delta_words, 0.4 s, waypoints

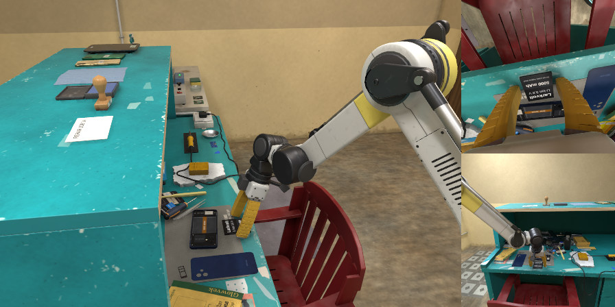R 21 631 773, -33 94 -5, 15 0 -99, 76. Camera 638, 0 46 89, 100 0 0

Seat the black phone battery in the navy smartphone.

R up 12 tipaway 0 close 1
